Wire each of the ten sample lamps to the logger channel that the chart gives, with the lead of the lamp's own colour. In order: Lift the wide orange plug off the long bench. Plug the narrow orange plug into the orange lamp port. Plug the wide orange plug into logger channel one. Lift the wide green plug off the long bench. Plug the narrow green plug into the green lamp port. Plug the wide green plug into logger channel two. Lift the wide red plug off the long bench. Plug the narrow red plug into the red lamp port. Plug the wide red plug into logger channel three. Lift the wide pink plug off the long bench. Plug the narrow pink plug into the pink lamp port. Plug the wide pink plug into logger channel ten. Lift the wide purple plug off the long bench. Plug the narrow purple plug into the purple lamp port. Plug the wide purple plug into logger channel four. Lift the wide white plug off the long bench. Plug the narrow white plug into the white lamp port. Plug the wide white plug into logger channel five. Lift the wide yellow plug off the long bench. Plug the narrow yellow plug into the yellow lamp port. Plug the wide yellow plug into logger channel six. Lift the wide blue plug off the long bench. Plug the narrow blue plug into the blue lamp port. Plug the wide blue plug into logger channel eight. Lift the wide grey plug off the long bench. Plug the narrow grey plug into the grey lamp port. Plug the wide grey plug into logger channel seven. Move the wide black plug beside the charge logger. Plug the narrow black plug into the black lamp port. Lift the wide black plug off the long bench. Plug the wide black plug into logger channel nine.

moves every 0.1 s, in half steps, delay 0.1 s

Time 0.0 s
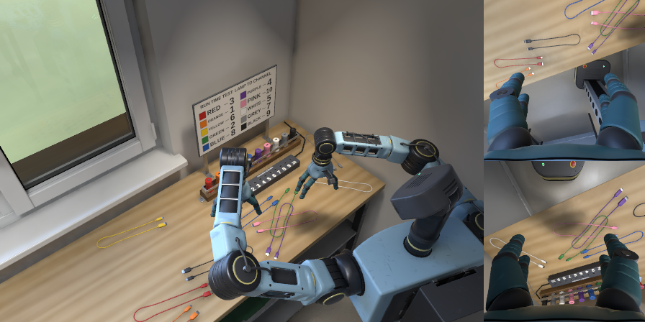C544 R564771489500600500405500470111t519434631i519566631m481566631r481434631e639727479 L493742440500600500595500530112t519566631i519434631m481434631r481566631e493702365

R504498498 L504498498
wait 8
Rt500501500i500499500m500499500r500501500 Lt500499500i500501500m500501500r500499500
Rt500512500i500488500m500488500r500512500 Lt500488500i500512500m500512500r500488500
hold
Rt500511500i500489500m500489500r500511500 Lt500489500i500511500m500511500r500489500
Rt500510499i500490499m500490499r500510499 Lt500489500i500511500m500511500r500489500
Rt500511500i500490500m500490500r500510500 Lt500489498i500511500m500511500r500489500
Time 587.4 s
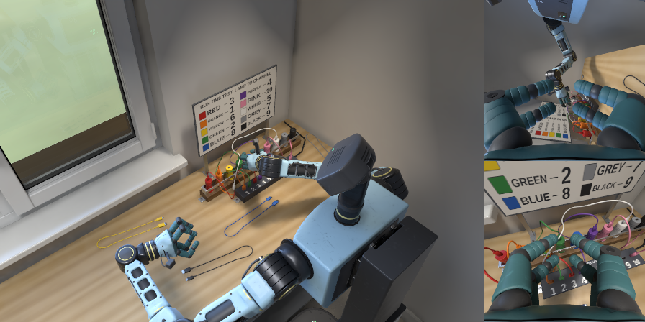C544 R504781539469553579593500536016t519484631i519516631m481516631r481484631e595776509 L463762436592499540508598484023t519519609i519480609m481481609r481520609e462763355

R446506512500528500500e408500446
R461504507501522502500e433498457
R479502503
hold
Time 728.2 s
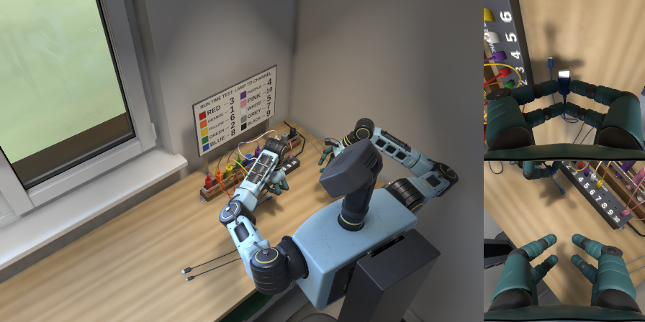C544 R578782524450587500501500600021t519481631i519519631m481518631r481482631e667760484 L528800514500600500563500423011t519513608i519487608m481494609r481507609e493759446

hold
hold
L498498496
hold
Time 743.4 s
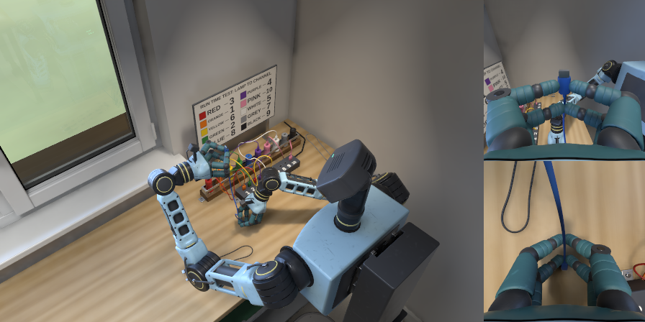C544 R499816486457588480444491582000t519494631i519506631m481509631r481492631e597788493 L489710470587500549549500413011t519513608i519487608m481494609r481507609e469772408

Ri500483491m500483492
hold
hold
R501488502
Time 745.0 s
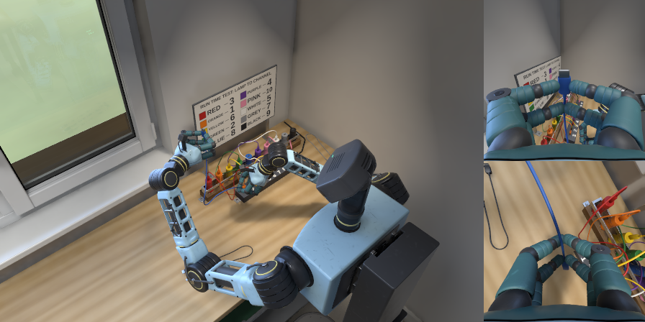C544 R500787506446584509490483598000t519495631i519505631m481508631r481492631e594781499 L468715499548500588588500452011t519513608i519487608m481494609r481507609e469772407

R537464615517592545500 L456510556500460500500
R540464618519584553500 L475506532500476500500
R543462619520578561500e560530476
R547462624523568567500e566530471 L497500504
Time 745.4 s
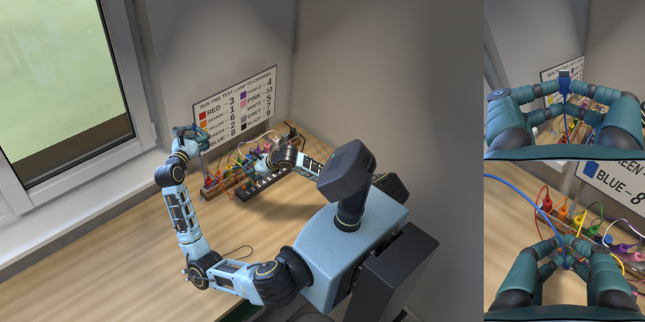C544 R505781525440567543542480589000t519495631i519505631m481508631r481492631e601785497 L460717508529500596596500471011t519513608i519487608m481494609r481507609e470772409

R546464626524558570500e563530464
R539472625524546569500e551528463 L502498499500498500500
R526486620522532560500
R499506606516520543500
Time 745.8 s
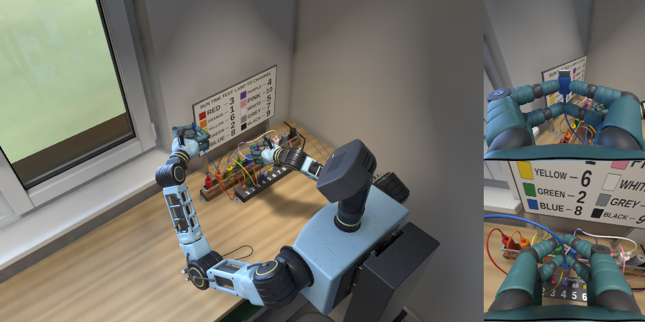C544 R511775545438539569572492569000t519495631i519505631m481508631r481492631e610790492 L460717508527500596596500473011t519513608i519487608m481494609r481507609e470772409

R475526592512510525500
R462538573
R460544556
R472540535e473496504
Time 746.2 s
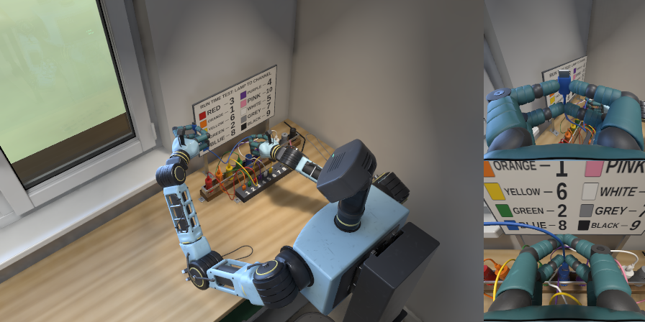C544 R508779560438525574577499564000t519495631i519505631m481508631r481492631e609791490 L460717509527500596596500473011t519513608i519487608m481494609r481507609e470772409

R484530517501500502500e486498502
R494520505
hold
hold
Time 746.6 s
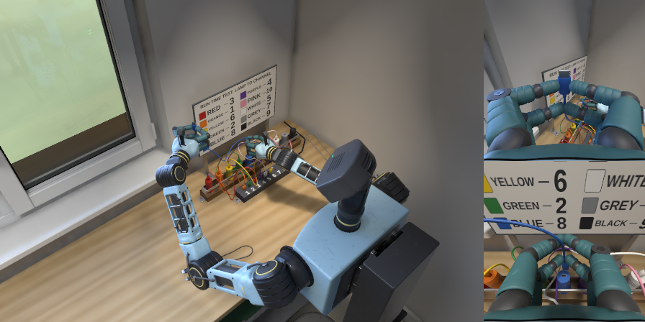C544 R505783564438524575577500564000t519495631i519505631m481508631r481492631e606791490 L460717508527500596596500473011t519513608i519487608m481494609r481507609e470772409

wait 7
L504498498
hold
hold
hold
hold
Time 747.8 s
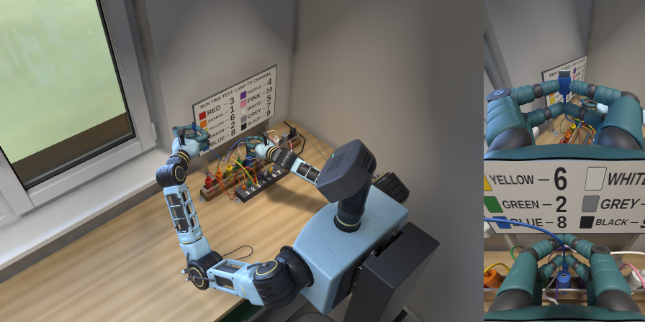C544 R505784564438524575577500564000t519495631i519505631m481508631r481492631e606791490 L460717509527500596596500473011t519513608i519487608m481494609r481507609e470772409

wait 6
R503502496498498501500
R505508496495494503500
R506516495491490504500
R505520496490488507500
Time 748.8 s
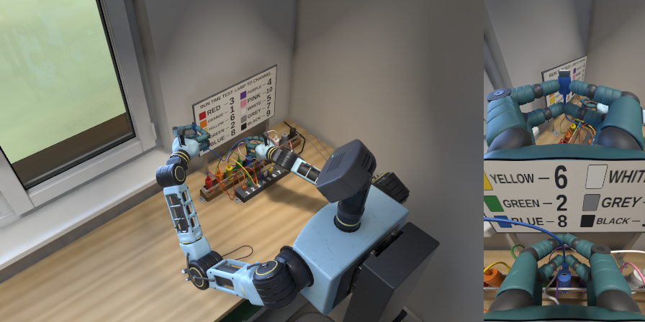C544 R505784563437525573576501565000t519495631i519505631m481508631r481492631e606791490 L460717509527500596596500473011t519513608i519487608m481494609r481507609e470772409

R505520497492490506500
R502514499
R500510500498496501500
R498506501
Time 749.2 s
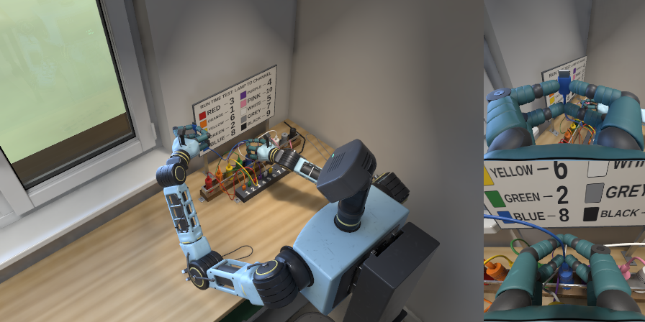C544 R506788563432526569572506569000t519495631i519505631m481508631r481492631e609791491 L460717509527500596596500473011t519513608i519487608m481494609r481507609e470772409

R498506501
R498506501
R498506501
R498506501
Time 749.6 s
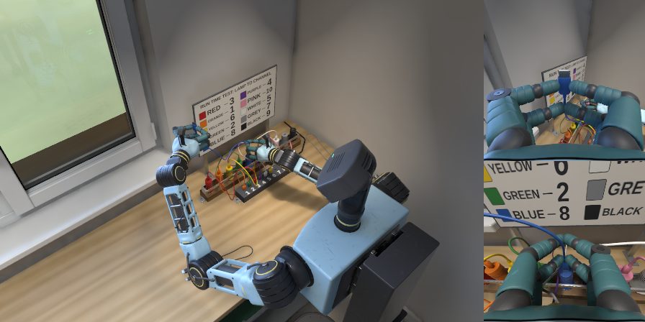C544 R505789564432526568572506569000t519495631i519505631m481508631r481492631e609790491 L460717509527500596596500473011t519513608i519487608m481494609r481507609e470772409

R500508500
R500510500
R502514499
R500516500
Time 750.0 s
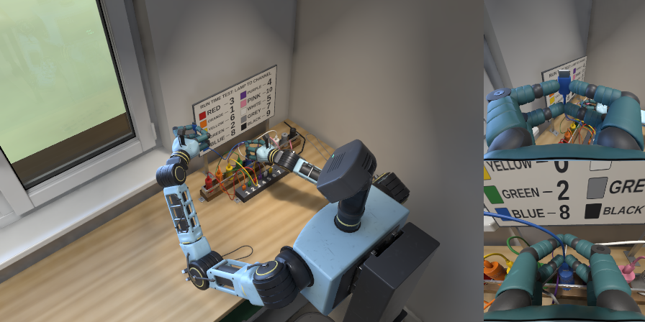C544 R505790564432526568572506569000t519495631i519505631m481508631r481492631e609791491 L460717508527500596596500473011t519513608i519487608m481494609r481507609e470772409

R500520500 L500500500
R500522500
R500522500
R500524500
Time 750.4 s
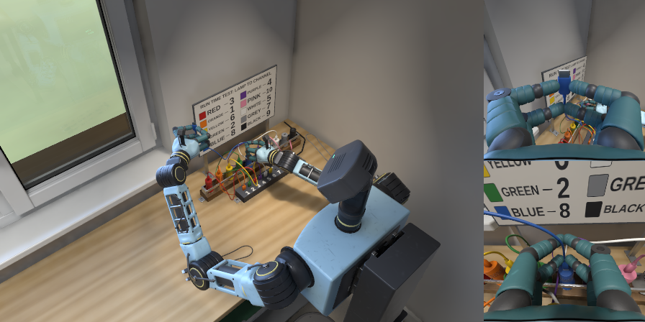C544 R505791564432525569572506569000t519495631i519505631m481508631r481492631e608791490 L460717508527500596596500473011t519513608i519487608m481494609r481507609e471772409

hold
hold
R502508499
R502502499
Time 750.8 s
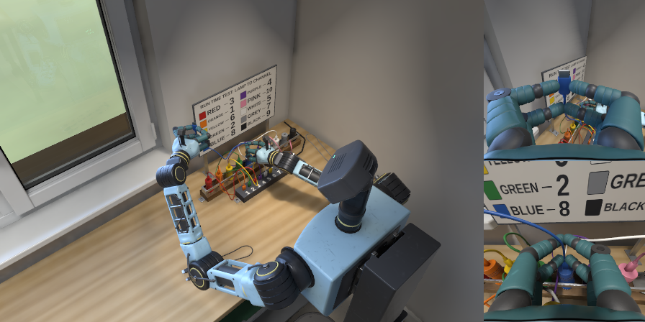C544 R505792564432525569572506569000t519495631i519505631m481508631r481492631e608791490 L460717508527500596596500473011t519513608i519487608m481494609r481507609e471772409

R502498499
R504496498
hold
R503498496
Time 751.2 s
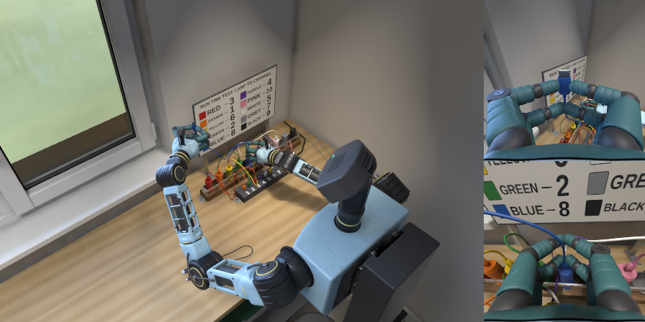C544 R505791564432526568572506569000t519495631i519505631m481508631r481492631e608791490 L460717509527500596596500473011t519513608i519487608m481494609r481507609e471772409

hold
Rm500483491
Rt500508496i500488494m500488494r500512494
Rt500505498i500492496m500492496r500508496
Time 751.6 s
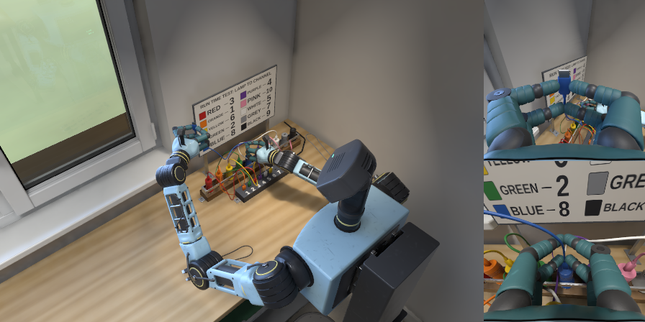C544 R505791564432526568572506569000t519495631i519505631m481508631r481492631e609791490 L460717509527500596596500473011t519513608i519487608m481494609r481507609e470772409

hold
Rt500501499i500496498m500495498r500505498
Rt500495500i500503499m500501499r500498499
Rt500491500i500508500m500506500r500494500
Rt500492500i500509500m500506500r500493500
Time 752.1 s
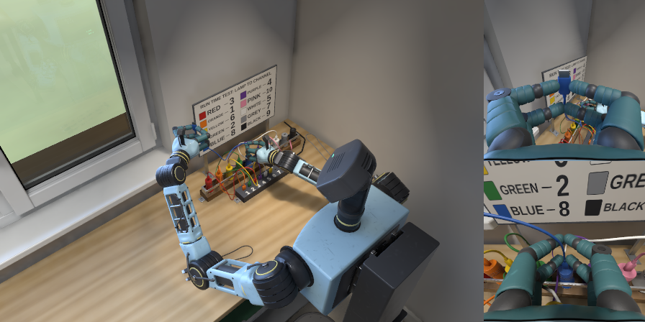C544 R505791564432526568572506569000t519492631i519507631m481510631r481490631e609791490 L460717509527500596596500473011t519513608i519487608m481494609r481507609e470772409

Ri500507500m500506500
Rm500503500r500497500
Rm500501500
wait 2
R505496496
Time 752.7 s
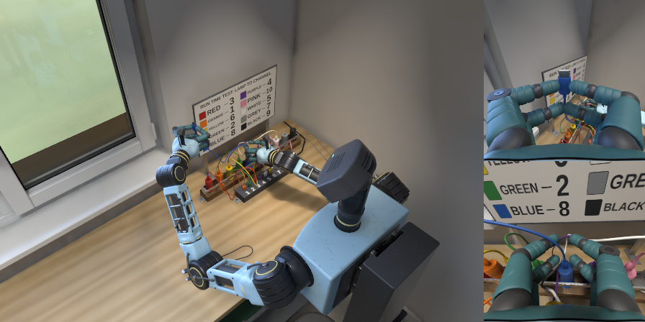C544 R505791564432526568572506569014t519485631i519515631m481515631r481485631e609791490 L460717509527500596596500473011t519513608i519487608m481494609r481507609e470772409

R509492491
R519486480
R531480468e533502495
R547472454
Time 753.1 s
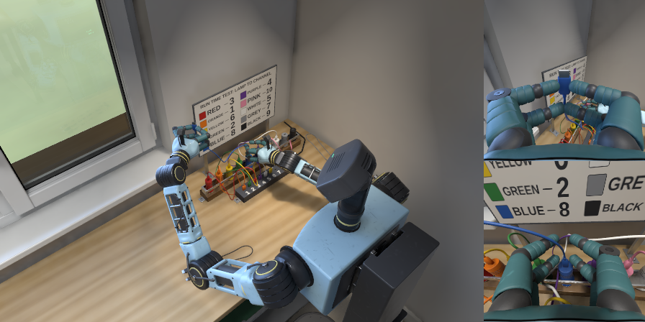C544 R507790562432527568572506569014t519485631i519515631m481515631r481485631e610791489 L460717509527500596596500473011t519513608i519487608m481494609r481507609e470772409

R558462440500498500500t500494500i500506500m500506500r500494500
R564456421502490499500t500491500i500508500m500508500r500492500
R564452401502482499500t500491500e598484491
R563450381505470497500t500494500i500505500e615466499
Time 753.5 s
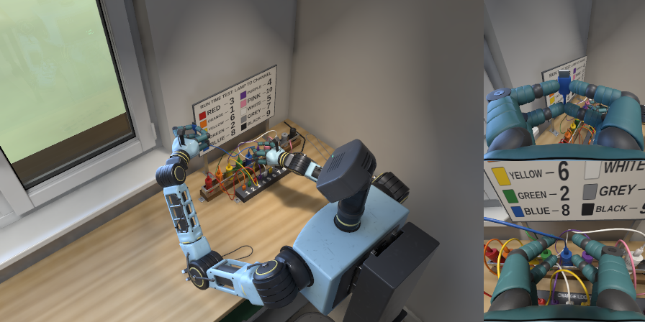C544 R515785552431527567570506571025t519479631i519520631m481520631r481480631e619792487 L460717509527500596596500473011t519513608i519487608m481494609r481507609e470772409

R558448366505460497500t500498500e625444507
R549448360501452497500t500501500
R534450362490450498500
R505454380469452499500
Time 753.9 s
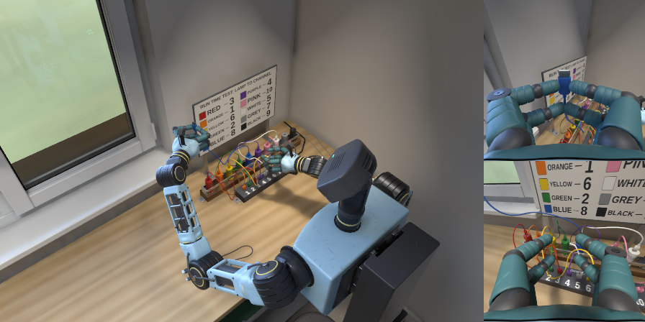C544 R524777532419526552555503583031t519476631i519524631m481523631r481477631e638785487 L460717509527500596596500473011t519513608i519487608m481494609r481507609e471772409

R476460403445454502500
R449466425424458503500
R435472438410462501500 L501502497501500502500
R426474442402464502500 L503506492500506509500
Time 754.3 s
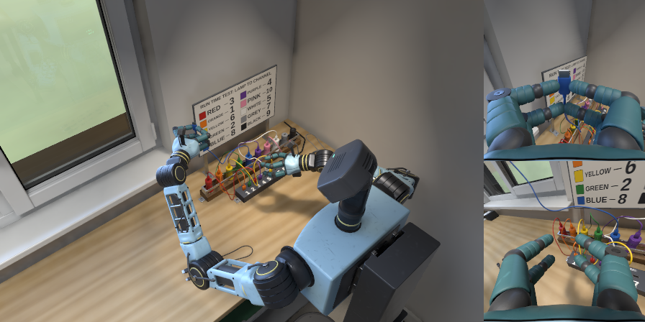C544 R520771517410536523534529589031t519477631i519524631m481523631r481477631e643775494 L460717509527500596596500473011t519513608i519487608m481494609r481507609e471772409

R423474441399462501500 L507514486498514519500
R421474440399462501500 L510530473498528538500
R420476438399462501500 L514546465500540555500
R418480435399464501500 L517562452504552569500
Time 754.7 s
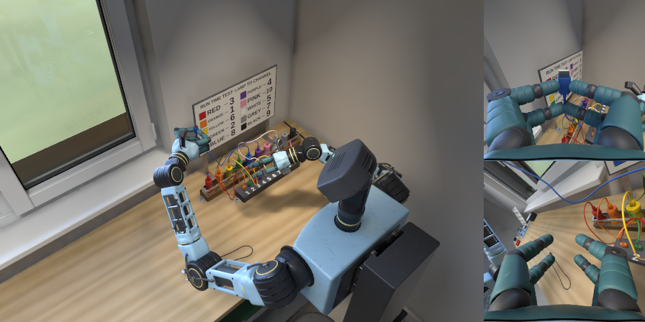C544 R508768508408537485519572566031t519477631i519524631m481523631r481477631e630776501 L462720507535505594593511465011t519513608i519487608m481494609r481507609e469772408

R417482433400464503500 L518572445510562573500
R417484431400466503500 L518578436519568573500
R417486431403466501500 L517580432530572568500
R420490434417472502500 L514584427542574560500
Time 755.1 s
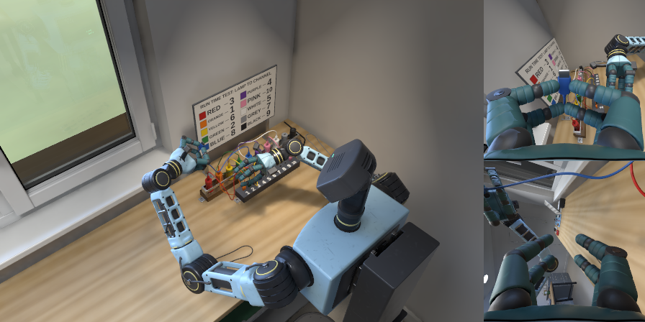C544 R494766497414518452509597521031t519477631i519524631m481523631r481477631e611782500 L465732498558517580567546442010t519513608i519487608m481494609r481506609e466770405

R423490439434476500500 L513586425552572553500
R426494451456486501500 L511588426563566543500
R430494460 L510590427574560536500
R434496469 L509592430582552528500e514532478
